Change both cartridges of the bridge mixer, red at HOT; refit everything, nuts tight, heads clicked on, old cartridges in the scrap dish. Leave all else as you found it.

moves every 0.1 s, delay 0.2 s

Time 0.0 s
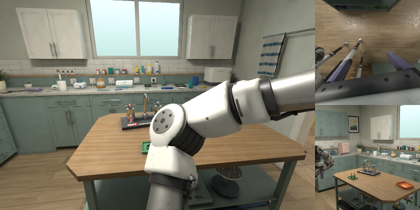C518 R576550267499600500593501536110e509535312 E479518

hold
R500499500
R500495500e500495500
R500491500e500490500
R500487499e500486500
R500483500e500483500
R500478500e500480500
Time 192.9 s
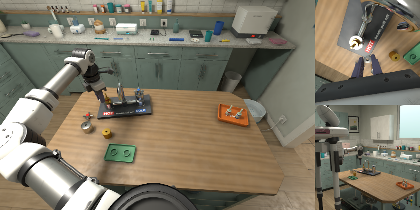C546 R429622380500600499573499431022e417574287 E496546

R501497519
R500504510
R500505504
hold
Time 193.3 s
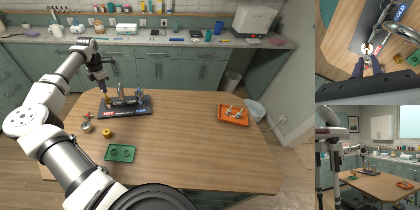C546 R430617390500600500573500431022e425570299 E496546

hold
hold
R500505500
R500510500
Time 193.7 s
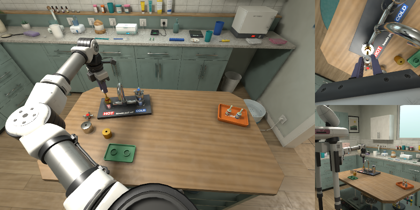C546 R430618391500600500573500431022e425570300 E496546

R500512500
R500513500
R500516500
R500518500
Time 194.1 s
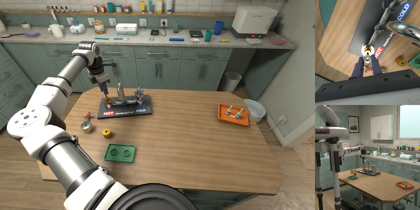C546 R430622391500600500573500431022e425572300 E496546

R500515500
R500512500
R500508500
R500504500
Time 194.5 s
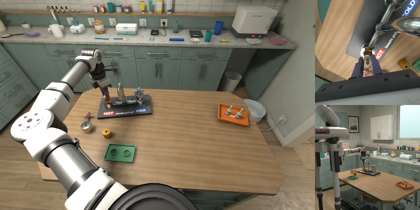C546 R430629391500600500573500431022e425575300 E496546

R500502500
hold
hold
R500502500500500499514
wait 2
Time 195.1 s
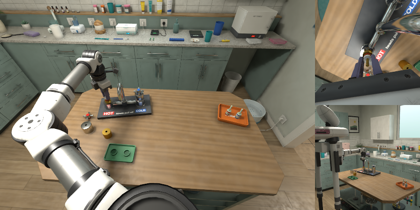C546 R430630391500600500573500431022e425576300 E496546

hold
hold
hold
hold
hold
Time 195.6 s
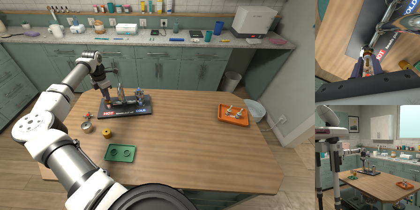C546 R430631391500600500573500431032e425577299 E496546

hold
hold
R500486500
R500472499500500501518
R501468492
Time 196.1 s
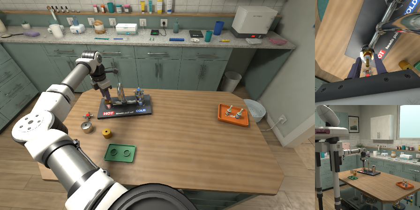C546 R430630391501600500573499431036e425577299 E496546

R503474483
R505488469e482500471
R507503456e477507462
R508516450
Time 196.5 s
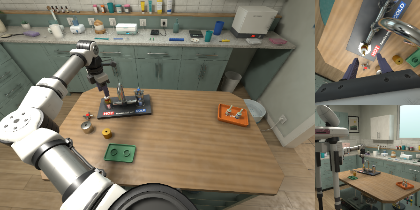C546 R431618386499600500573501431054e423571296 E496546

R509524449
R509528451
R508530453
R508529457
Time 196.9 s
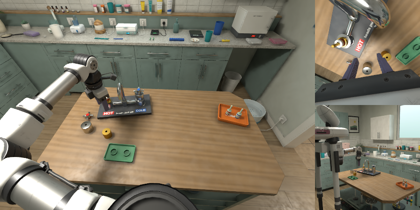C546 R434625365499600500573501431054e413574278 E496546

R507526462
R505519472500500499500
R503513483
R501507492
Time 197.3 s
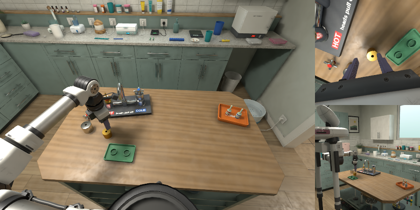C546 R437637347499600500573500431054e409581261 E496546

hold
hold
hold
R500500500
hold
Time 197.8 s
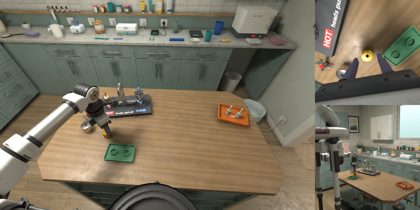C546 R437640344500600500573500431054e408583257 E496546

hold
R500508500
R500516500
R500518501e501512500
R500516500e501512499
R500509500
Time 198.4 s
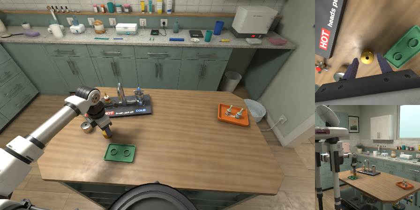C546 R437644344500600500573500431054e408584257 E496546

R500503500
hold
R500500500500500500477
hold
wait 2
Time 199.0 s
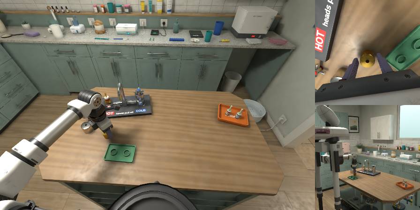C546 R437648344500600500573500431054e408588257 E496546

hold
hold
hold
R500500500500500500490
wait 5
R500494500
R500486501
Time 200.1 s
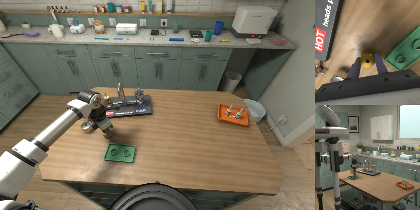C546 R437648344500600500573500431039e408588257 E496546

R499474508500497500500
R497464518500494500500
R495461530499492500500
R493462538499492500500
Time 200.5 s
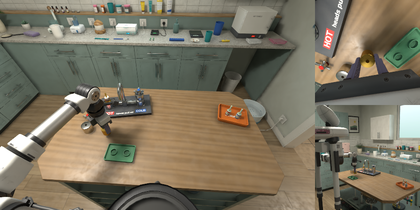C546 R437640347500600500575500433039e408585258 E496546

R492465544500492500500
R492468546501492500500
R492471548501492500500
R492474549500493501500
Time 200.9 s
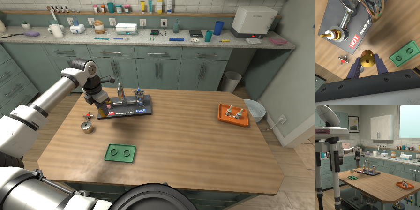C546 R434623364501600499582499443039e411576273 E496546

R492480547500493501500
R493487543501493501500
R494497531501492500500
R496504518500491500500
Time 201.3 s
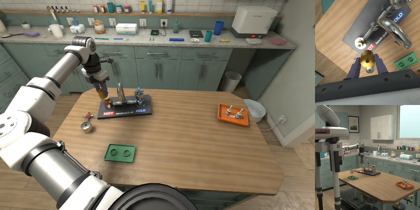C546 R431613384501600499588499452039e420568292 E496546

R497506507500493501500
R499503502
hold
hold
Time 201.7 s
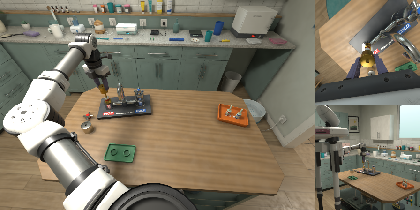C546 R430614391500600499592499462039e426568300 E496546

R500506500
R500514500
R500520500
R500523500
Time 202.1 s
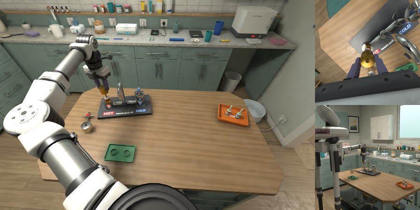C546 R430616391500600500592500462039e426568300 E496546

R500523500
R500520500
R500516500
R500513500
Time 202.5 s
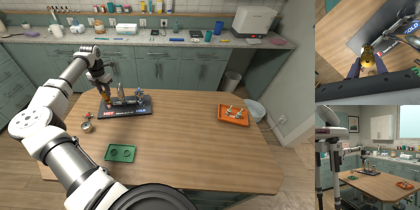C546 R430624391500600499592500462039e425573300 E496546

R500510500
R500507500
R500504500
hold
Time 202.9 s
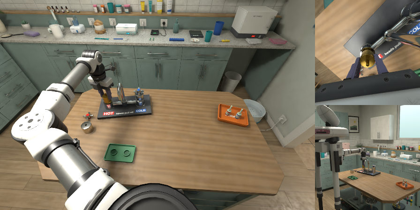C546 R430630391500600499592500462039e425576300 E496546

hold
R500502500501523500500
R500502500501546500500
R500502500500555500500e500504500
R500502500500556501500
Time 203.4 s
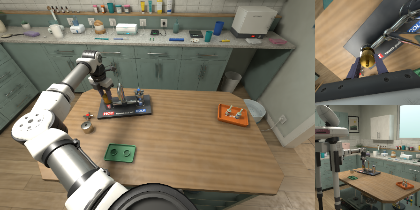C546 R430631391500600500587500451039e425576300 E496546

R500502500500556501500
R500502500500556501500
R500502500501556501500
R500502500501556501500
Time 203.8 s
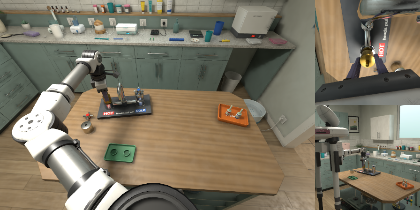C546 R430630391500600499524499403039e425576300 E496546

R500502500501556501500
R500502500501556500500
R500501501500556500500
R500501501500556500500
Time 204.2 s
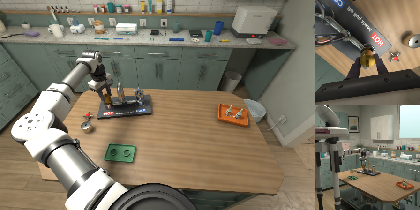C546 R430630391500600500445499416039e425576300 E496546

R500501500501556500500
R500501500501556500500
R500501500500556501500
R500501501500556501500
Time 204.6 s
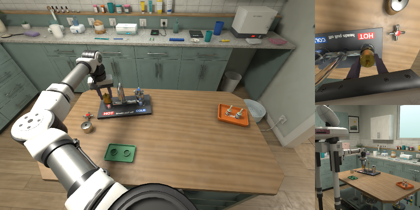C546 R430630391500600500401500484039e425576299 E496546

R500501501500556501500
R500501501501555501500e499504499
R500501500501555501500
R500501500501555501500
